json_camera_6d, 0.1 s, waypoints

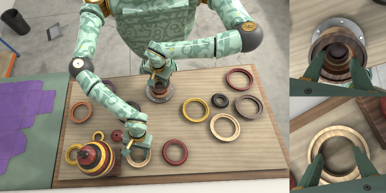R -28 246 761, 1 75 66, -97 -16 19, 56. L 66 -68 819, 11 43 89, -84 -44 32, 46. Base. Camera 1679, -11 -43 -90
{"right": {"position": [-0.028, 0.246, 0.761], "rotation": [-0.248, 0.641, -0.726, -0.969, -0.157, 0.193], "gripper": 0.056}, "left": {"position": [0.066, -0.068, 0.819], "rotation": [-0.528, 0.788, -0.317, -0.842, -0.436, 0.318], "gripper": 0.046}, "base": [0.000, 0.000, 0.000]}

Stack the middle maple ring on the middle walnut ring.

{"right": {"position": [-0.027, 0.247, 0.761], "rotation": [-0.255, 0.641, -0.724, -0.967, -0.164, 0.195], "gripper": 0.059}, "left": {"position": [0.067, -0.067, 0.820], "rotation": [-0.523, 0.791, -0.318, -0.844, -0.429, 0.323], "gripper": 0.036}, "base": [0.000, 0.000, 0.000]}
